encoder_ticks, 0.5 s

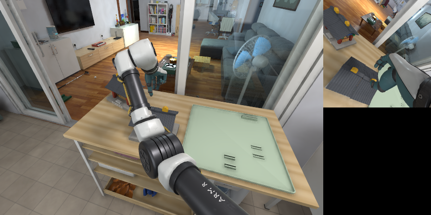R joints 67 -16 62 -34 -98 32, 664 -153 290, 0 -2 -100, 83 -56 1, 42, tips 15 18 124, 24 75 125, 6 75 125, -10 41 65, -22 39 59. Torso joints 354. Base. Camera 94 -26 630, 77 -22 -60, -27 -96 1
2814,1866,2755,1660,930,2417,42,15,18,124,24,75,125,6,75,125,-10,41,65,-22,39,59,354,0,0,2048

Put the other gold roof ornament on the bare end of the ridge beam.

2815,1881,2823,1665,875,2372,48,15,15,124,24,78,125,6,78,125,-10,41,66,-21,39,59,354,0,0,2048
